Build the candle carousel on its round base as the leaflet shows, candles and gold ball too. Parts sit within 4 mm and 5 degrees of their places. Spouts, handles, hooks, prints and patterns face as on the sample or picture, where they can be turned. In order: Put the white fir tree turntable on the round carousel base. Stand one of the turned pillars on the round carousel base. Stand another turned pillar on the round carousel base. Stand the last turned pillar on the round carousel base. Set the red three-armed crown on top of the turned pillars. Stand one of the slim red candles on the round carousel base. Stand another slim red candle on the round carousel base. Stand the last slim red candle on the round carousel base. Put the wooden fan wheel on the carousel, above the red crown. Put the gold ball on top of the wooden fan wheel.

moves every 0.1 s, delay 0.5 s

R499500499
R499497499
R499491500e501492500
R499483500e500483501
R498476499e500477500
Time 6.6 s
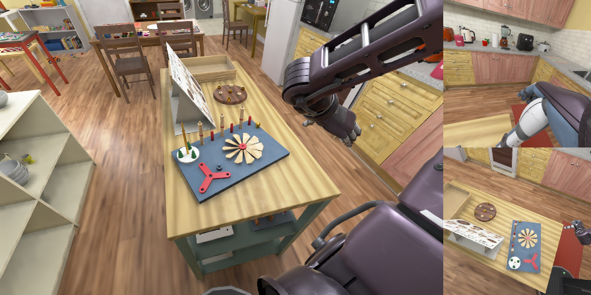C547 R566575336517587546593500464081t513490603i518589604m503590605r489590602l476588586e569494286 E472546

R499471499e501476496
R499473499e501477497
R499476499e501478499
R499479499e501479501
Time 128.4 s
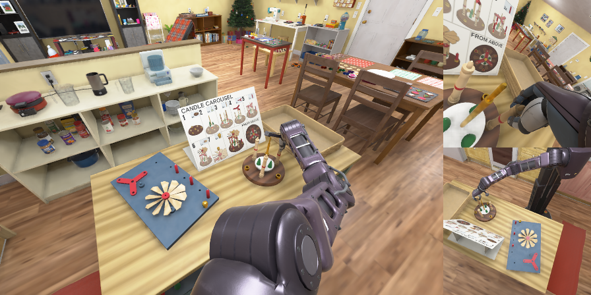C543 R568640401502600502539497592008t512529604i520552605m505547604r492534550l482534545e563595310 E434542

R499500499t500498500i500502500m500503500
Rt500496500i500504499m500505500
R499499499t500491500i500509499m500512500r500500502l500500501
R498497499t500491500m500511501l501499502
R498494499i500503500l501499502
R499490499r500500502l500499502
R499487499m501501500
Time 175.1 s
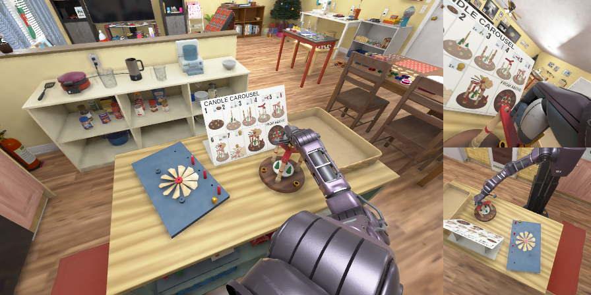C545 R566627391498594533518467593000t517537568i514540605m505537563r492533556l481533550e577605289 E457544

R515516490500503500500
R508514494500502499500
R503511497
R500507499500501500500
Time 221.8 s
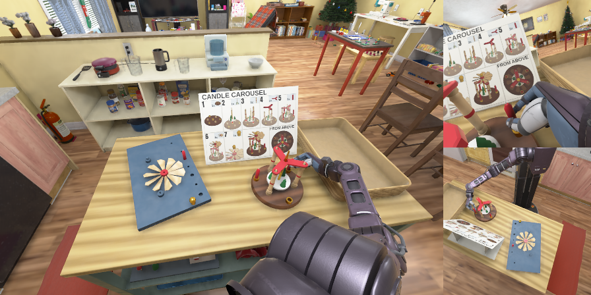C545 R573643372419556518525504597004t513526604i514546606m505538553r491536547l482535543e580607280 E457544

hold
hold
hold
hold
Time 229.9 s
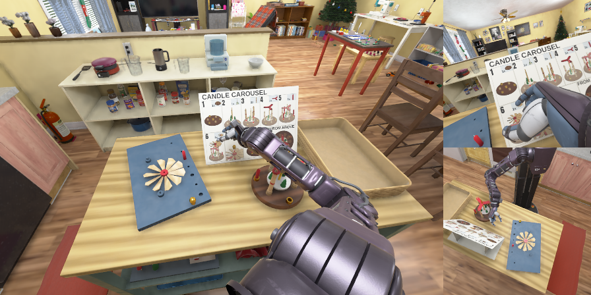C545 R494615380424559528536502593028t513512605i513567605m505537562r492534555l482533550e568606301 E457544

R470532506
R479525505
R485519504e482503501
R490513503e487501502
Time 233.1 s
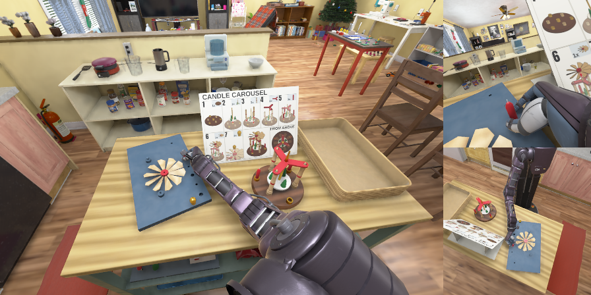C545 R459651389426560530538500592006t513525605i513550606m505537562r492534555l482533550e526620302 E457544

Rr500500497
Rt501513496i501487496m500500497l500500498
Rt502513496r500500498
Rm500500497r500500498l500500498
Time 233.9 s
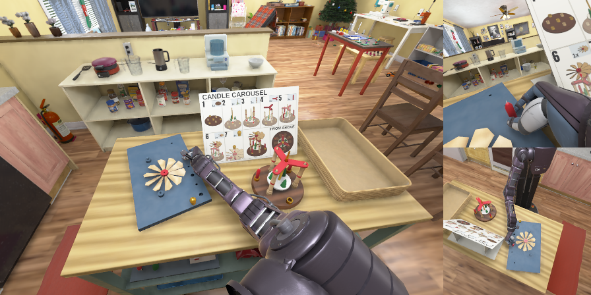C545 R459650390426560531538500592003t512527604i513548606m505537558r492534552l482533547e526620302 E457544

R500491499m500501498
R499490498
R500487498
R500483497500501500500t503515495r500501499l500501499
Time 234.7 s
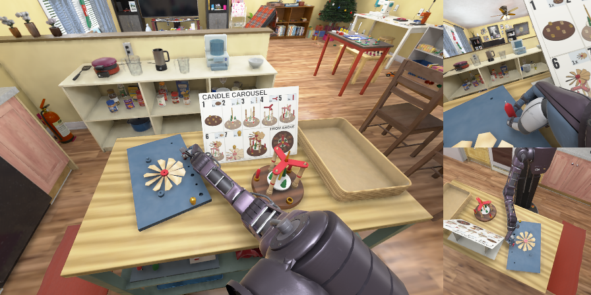C545 R459646389426560531538500592003t512527605i515548606m505538553r492535548l482534544e527620303 E457544

R521488448503511506500e513522448
R526490446504512506500e512520442
R529492448504514506500e517514444
R532494449505515506500t504514495r499501500e522507449
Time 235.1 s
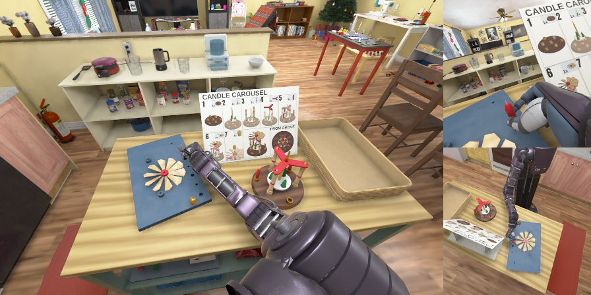C545 R462638382427558535543500590003t513527604i515548606m505538553r492535547l482535543e531623297 E457544

R535495453505515505500e529501457
R538496455504515504500e534496463
R541497459503515503500e531493463
R543498462502515502500e531490465
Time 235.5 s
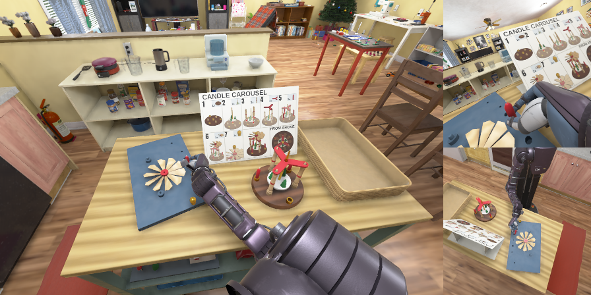C545 R472634362430551550558500582003t513527604i515548606m505538553r492536547l482535543e536630276 E457544

R546499466502515502500e528488465
R548499470501515501500e524487464
R550500475499516499500e516487459
R551500480498516498500e512485462
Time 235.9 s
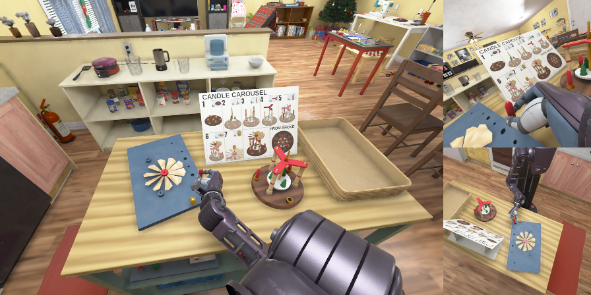C545 R488632345439544566573500568003t515527604i515548606m505538553r491536547l482535543e549630260 E457544

R553501485497516498500e514484470
R554502490495515498500
R555503495494514498500
R555504499493514497500
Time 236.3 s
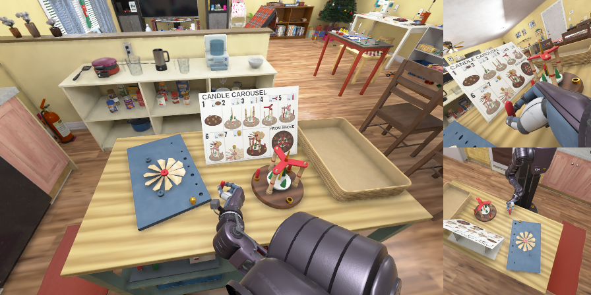C545 R507631333453543578586501551003t515527604i515548606m505538553r491536547l482535543e558624245 E457544

R554505503493514498500e507493491
R554507506493514498500
R549508509494512498500
R540509510495509499500
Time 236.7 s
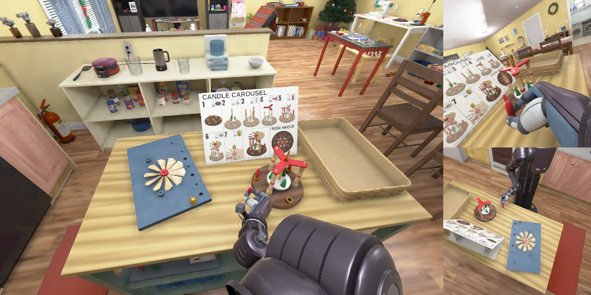C545 R530632329471548583595501533003t515527604i515548606m505538553r491536547l482535543e565618236 E457544

R530510509497507499500e508497509
R521510508498506499500
R513510505
R506508503499502500500
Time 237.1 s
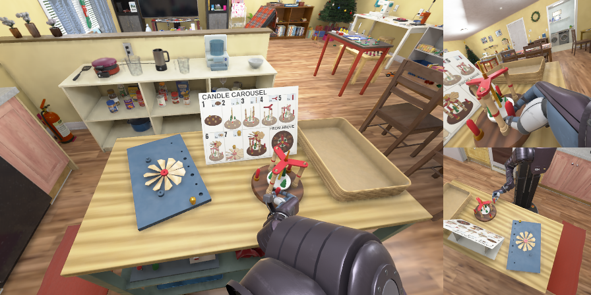C545 R553635331487557581599501515003t515527604i515548606m505538553r491536547l482535543e569615234 E457544

R502506501
R500503501500501500500
hold
Rt501514496i501485494
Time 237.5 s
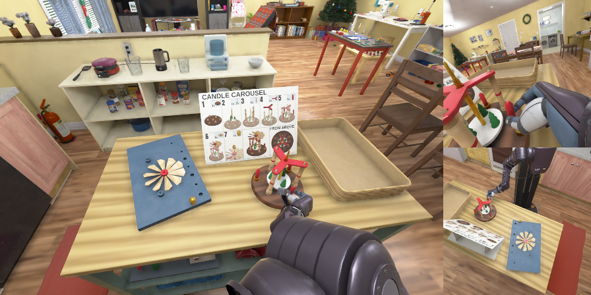C545 R563639334494559580600501508003t515527604i515548606m505538553r491536547l482535543e571614237 E457544

hold
hold
hold
hold
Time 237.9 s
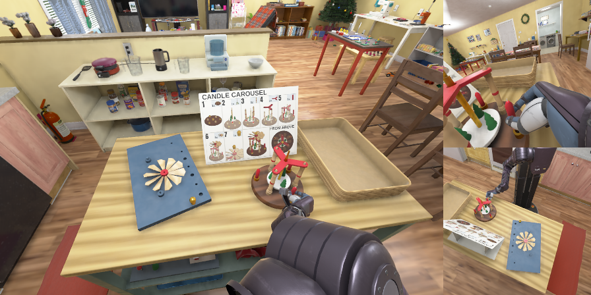C545 R564640335494559580600501506003t515527604i515548606m505538553r491536547l482535543e570615237 E457544

R498500500
hold
R498500501
hold
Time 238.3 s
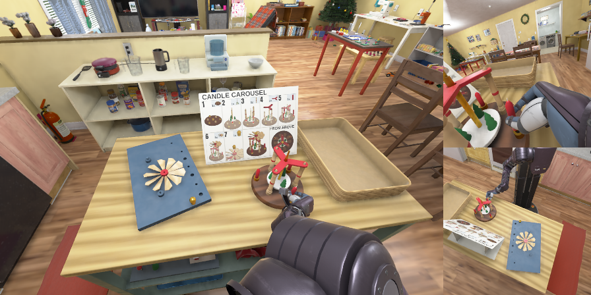C545 R564640335494559580600501506003t515527605i513548606m505538553r491536547l482535543e570615237 E457544

R498500500t500514495
hold
R498500499500500498500
R499501499500500496500
R499502499501500494500
R498503499501500493500
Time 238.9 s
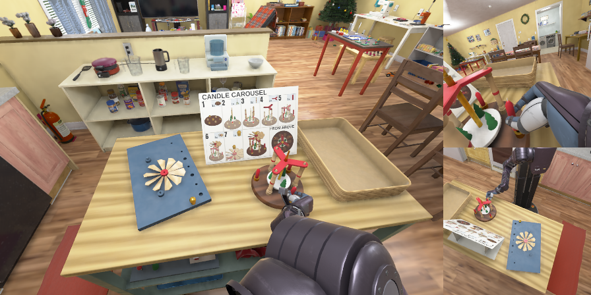C545 R563641335494559580600501506003t515527605i513548606m505538553r491536547l482535543e570615237 E457544

R498503499501500494500
R498504499
R499505499
R499505500e502499502
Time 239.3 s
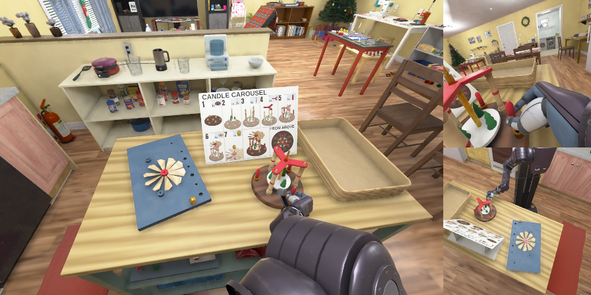C545 R563641335497559580600496506003t514527604i513548606m505538553r491536547l482535543e569616237 E457544

R499504500t499514496
R499504500
R499505500
R499500500
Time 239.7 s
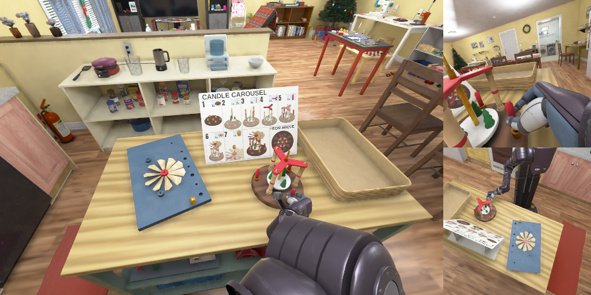C545 R563643334500559581599491506003t514527604i513548606m505538553r491536547l482535543e568616236 E457544

hold
hold
hold
R498499500
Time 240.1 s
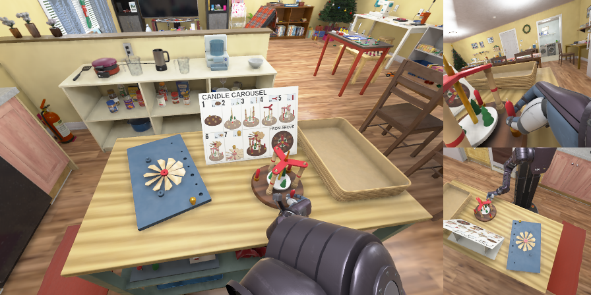C544 R564644334500558581599491506003t514527605i514548606m505538553r491536547l482535543e568616237 E457544

hold
Rt500515495i503484494
R499503500t501523491i504477489
R499507500t502526489i504475486
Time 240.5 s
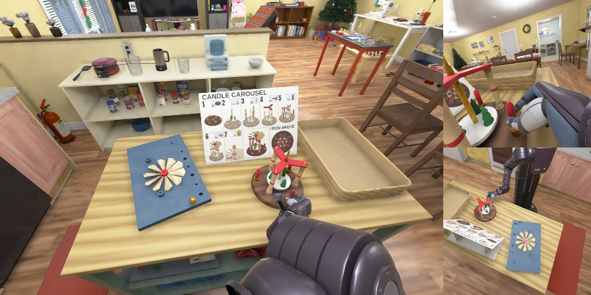C545 R564644334500559581599491506004t514527605i513548606m505538553r491536547l482535543e568616237 E457544

R500510500
R500511500i504475487
R500511500
R499509501
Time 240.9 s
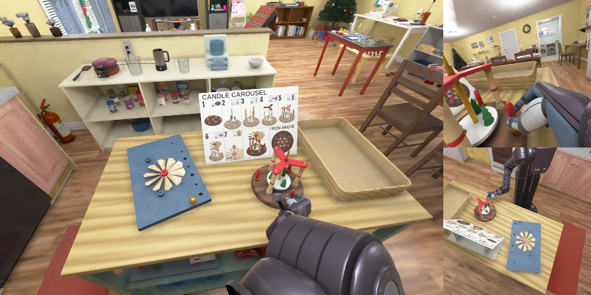C545 R563644334500558581599491506003t514527605i515547606m505538553r491536547l482535543e568616237 E457544

R499507501
Rt498524490
hold
hold
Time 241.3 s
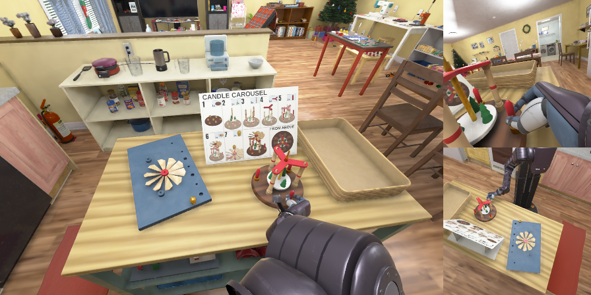C544 R564647335500558581599491506002t516528604i514548606m505538553r491536547l482535543e567617237 E457544

R498503500
R498501500
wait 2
R499500500500500500500
hold
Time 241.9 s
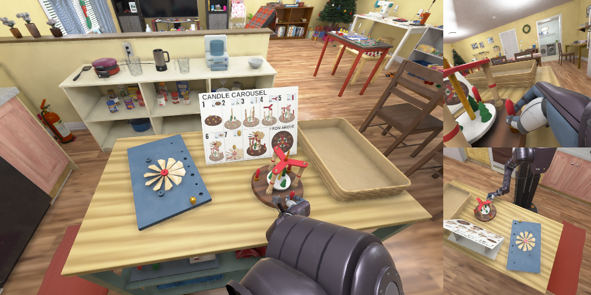C544 R564647335500558581599491506002t516528604i513548606m505538553r491536547l482535543e567617237 E457544

hold
hold
R499500500t499524490i506473486
hold
hold
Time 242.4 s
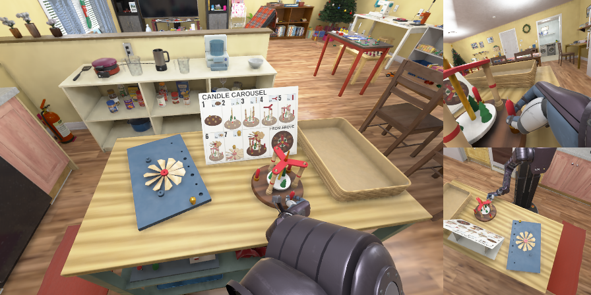C545 R564647335500558581599491506002t515528604i513548606m505538553r491536547l482535543e567617236 E457544

hold
Rt499523490i505475487
Rt499511496i502487495
R498502500499500500500t500499500i500501500
Rt500498500i500502500
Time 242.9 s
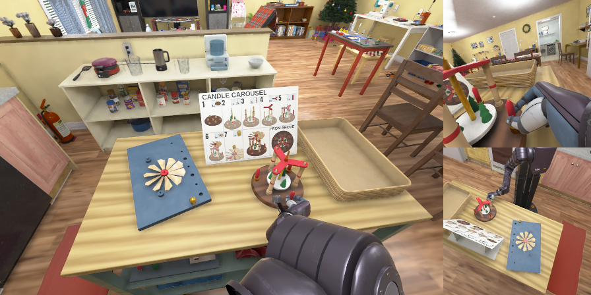C545 R564647334500558581599491506003t514528604i513548606m505538553r491536547l482535543e567617236 E457544

Rt500496500i500504500
R499501500t499489500i499512499m500499502r500499502l500499502
Rt498478500i499525499m500498504l500499503
Rm500499506r500498505l501498505
Rt499489500i500513500m500499506r500500504l500499503
Rm500500505r500500503l500500502
Rr500500502l500500501
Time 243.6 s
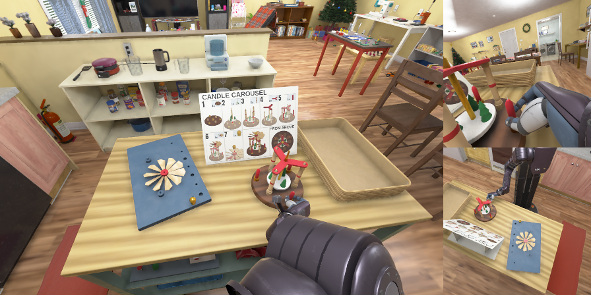C545 R564647334500559581599491506008t514524604i513551606m505538553r491536547l482535543e567617236 E457544

Ri500499500l500500501
R498499498r500500502l500500501
R499498496500499500500
R499498492r500500501l501500501
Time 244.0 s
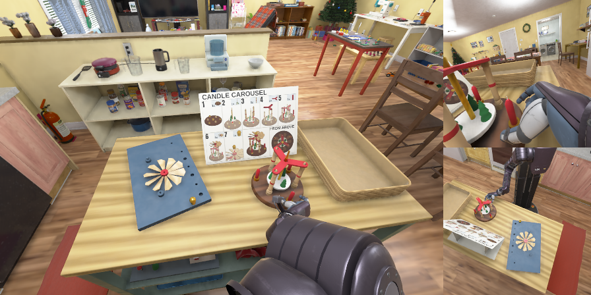C545 R564647334500559581599491506039t513504605i512575605m505536560r491535552l482533547e567617236 E457544

R498496487499497500500r500499501
R497494481499495500500
R490491477498493500500l500499501e510482479
R481488476498491500500e508482479
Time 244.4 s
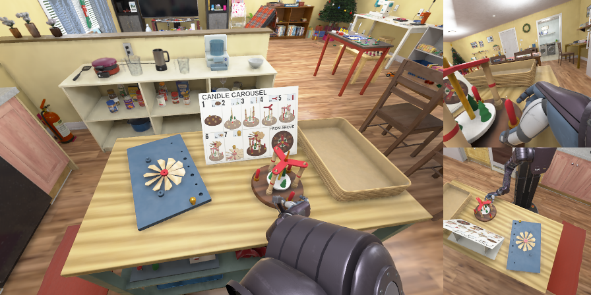C545 R564647333500559581599491507039t513504605i512574605m505536562r491535555l481534549e567617235 E457544

R468487486498488500500e505490489
R456488500497485500500e503501506
R450490514496484500500e503511522
R449492522496483500500e502515533
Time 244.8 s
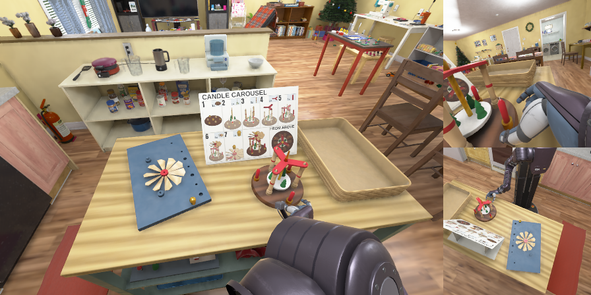C545 R562645327495560580599492513039t513504605i512574605m505536562r491534556l482533550e569612229 E457544

R449494526496481499500e502516540
R450495526496481499500e494518538
R451496526496481499500e482522531
R451496527496480499500e479521533
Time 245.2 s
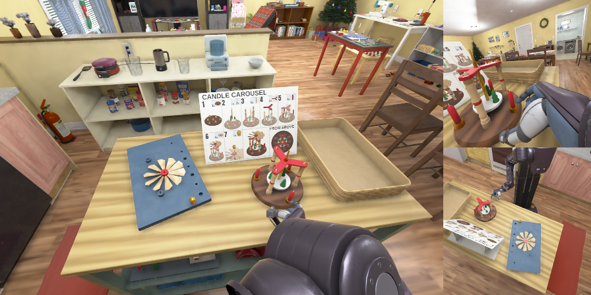C544 R547640325480564575595493531039t513504605i512574605m505536562r491534556l482533550e571611230 E457544

R451497527496480499500e487515542
R452497527496480498500e493509550
R453499526496481498500e493505552
R452499526496481498500e491502553
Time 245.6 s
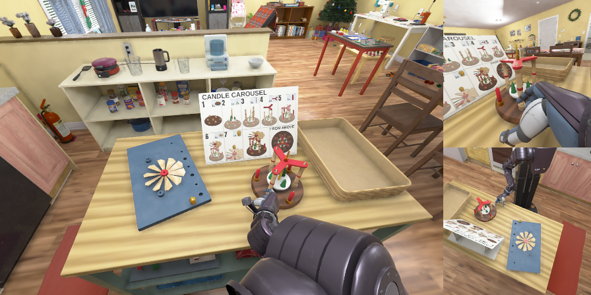C545 R526638335463568564584494554039t513504605i512574605m505536562r491534556l482533550e567619244 E457544

R451499525497481498500e488499552
R450499524497480497500
R449499524497480497500
R449500523497481497500
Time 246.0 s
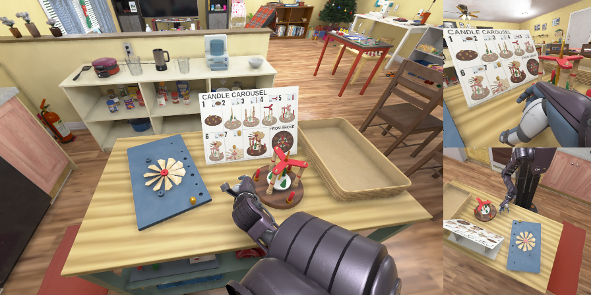C545 R504637346449572546563496577039t513504605i512574605m505536562r491534556l482533550e562624262 E457544

R448501522497482497500
R446501521498482497500e471490542
R446502519498482497500
R446503518498483497500
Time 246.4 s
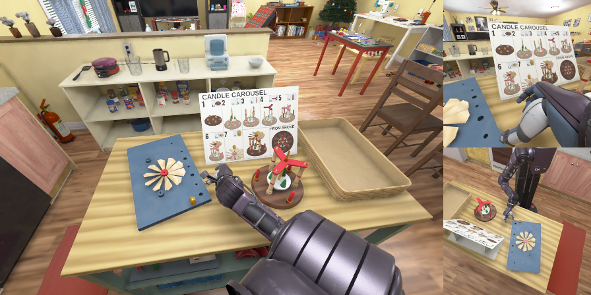C545 R487637354442576530543497590039t513504605i512574605m505536562r491534556l482533550e556623282 E457544

R451504514499486497500
R457504510499488498500
R466505506499491499500
R475505504499494499500
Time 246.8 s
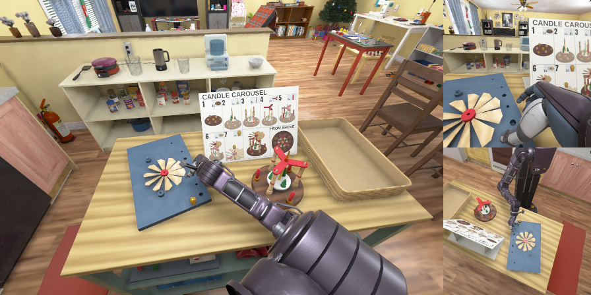C545 R463638363441580511516499599039t513504605i512574605m505536562r491534556l482533550e543620298 E457544

R483505502500496500500
R490504500
R495503499500499500500
R497502499
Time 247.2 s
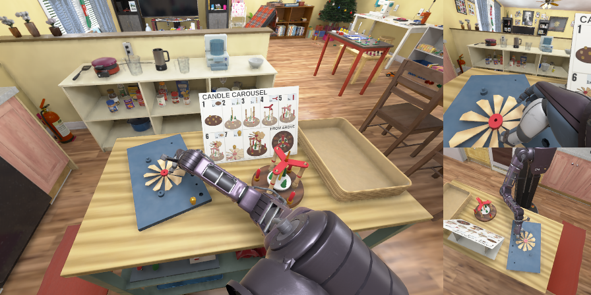C545 R449640367442582501502500600039t513504605i512574605m505536562r491534556l482533550e530617307 E457544

hold
hold
hold
hold
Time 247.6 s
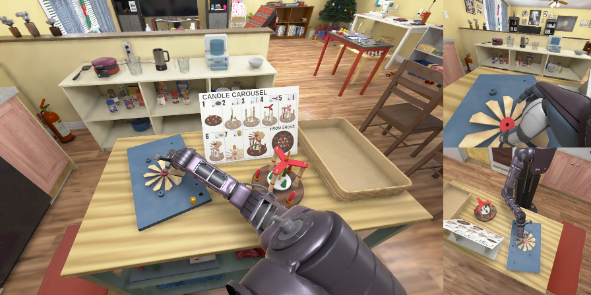C545 R444642368442582499498500600039t513504605i512574605m505536562r491534556l482533550e526616308 E457544

hold
R501499498
hold
R501499498
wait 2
R500501499t500499500
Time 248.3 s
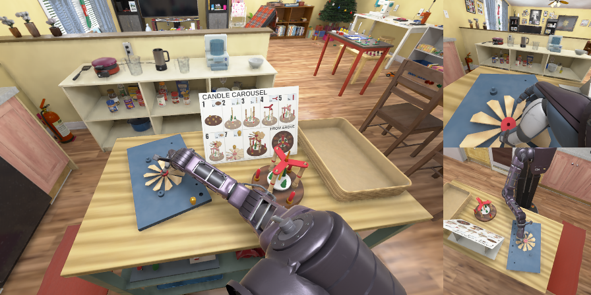C545 R443642368442582498498500600039t513504605i512574605m505536562r491534556l482533550e526616308 E457544

R498507498t500503500i500496500
R496514496
R495518496i500496500
R496518497t500503500i500496500
R496514498i500495500
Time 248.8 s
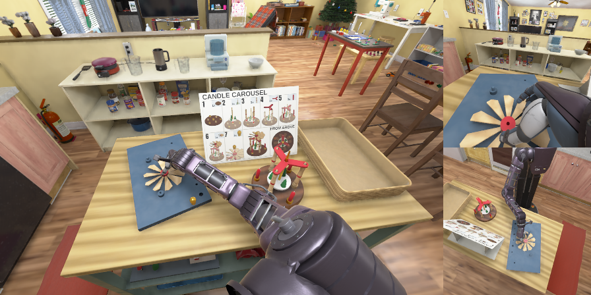C545 R444642367442582498498500600039t513504605i512574605m505536562r491534556l482533550e526616308 E457544

R498508499t500503500i500495500
R499503499t500503500i500495500
Rt500504500i500495500
Rt500504500i500495500
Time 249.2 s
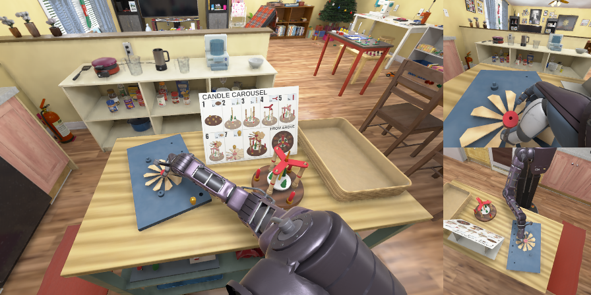C545 R442649367442582498498501600033t513507605i512569605m505536562r491534556l482533550e524618305 E457544

Rt500504500i500494500
R499501499t500505500i500494500
Rt500505500i500494500
Rt500505500i500494500
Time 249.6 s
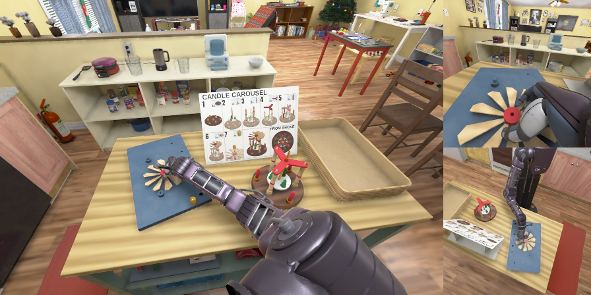C545 R442650367442582499498500600027t513511605i513564606m505536562r491534556l482533550e523618305 E457544

Rt500505500i500494500
Rt500503499i500496499
Rt500508498i501492497m500500499r500500498l501500499
Rt501513497i502488496m500500497l501500498
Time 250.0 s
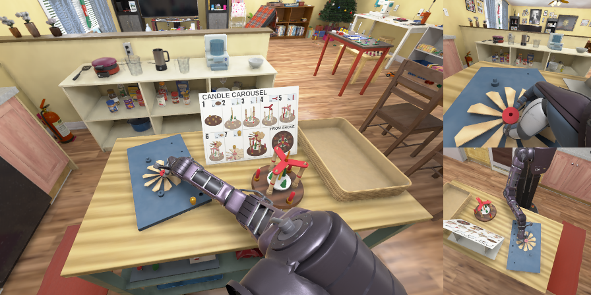C545 R442651367442582499498500600018t513516605i513558606m506536562r491534556l482533550e523618305 E457544

Ri502488496r500500497
Rt501513497i502488497m500500497l501500498
Rm500500497r500500498l501500498
Rt500509498i501492498r500500498l501500498
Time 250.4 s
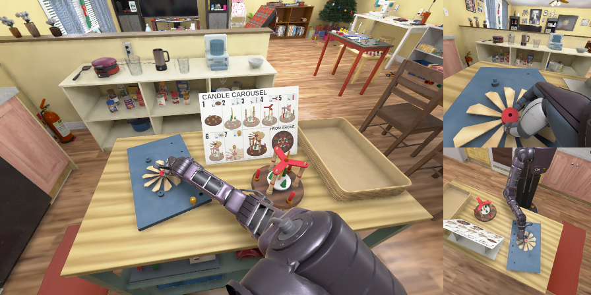C545 R442651367442582499498500600016t513518605i513555605m506536561r491534555l482533550e523618305 E457544

Rt500505499i500494498m500500497r500500498l500500498
Rm500501498r500500498
R500498499t501506499i501494499m500501499r500501499l500501499
R500496499
R500493499
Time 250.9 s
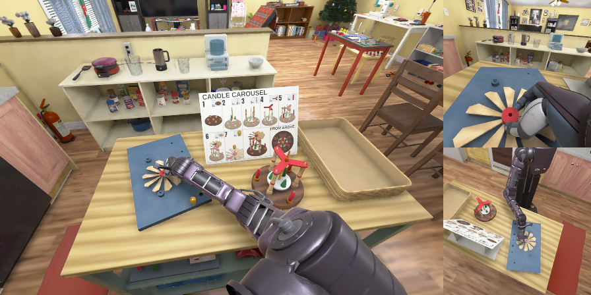C545 R442651367442582498498500600015t513518604i513555605m506536557r492533552l483533547e523618305 E457544

R500492499
R500491499
R500491499
R500492499
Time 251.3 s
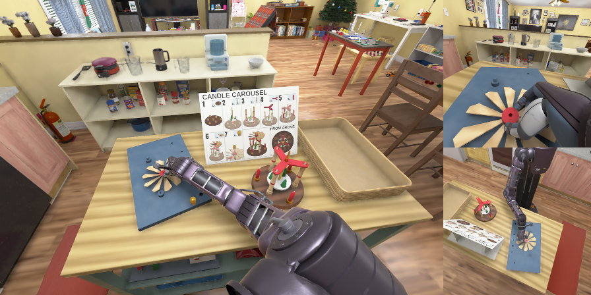C545 R442650367443582498498500600017t513517604i513556605m506537555r492534550l482533545e523618305 E457544

R500494499
hold
hold
hold
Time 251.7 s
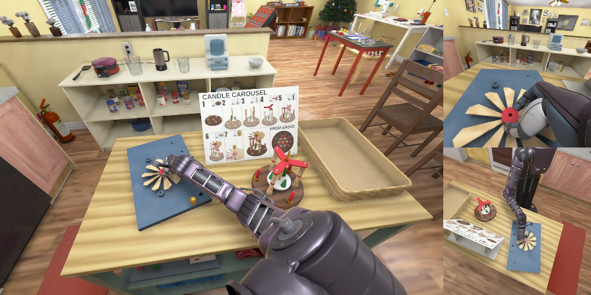C545 R442647367442582498498500600017t513517604i513556606m506537555r492534550l482534545e524618306 E457544

R501496498
R503493497e507498503
R507490494500499500500
R512488492
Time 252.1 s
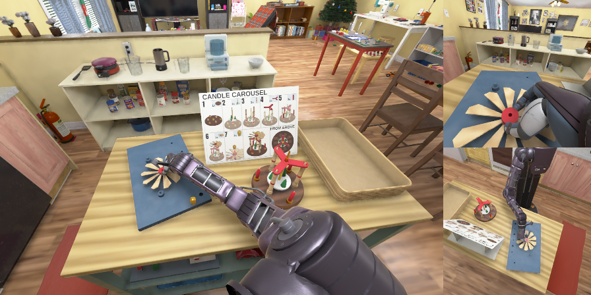C545 R442646367442582498498500600017t513517604i513556606m506537555r492534550l482534545e524617306 E457544

R518485489
R524482487500499500500
R531479485t501507499m500500501
R536478483500499500500t501508499i501492498r500501499
R542476483500498500500t501510499i501491498m500500499l500501499
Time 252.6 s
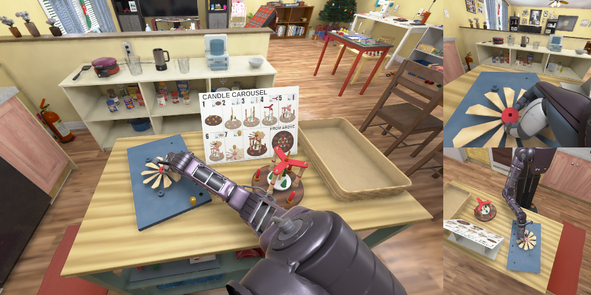C545 R444643365442582498497500600017t513517604i513556606m506537555r492534550l482534545e528617307 E457544

R545475484t501511498i501490497r500501498
R547474485500498500500t501512498i501488497m500500498l500501499e553478498
R548475486t501513497i501487496r500501498l500501499
R549475488500498500500m500501499
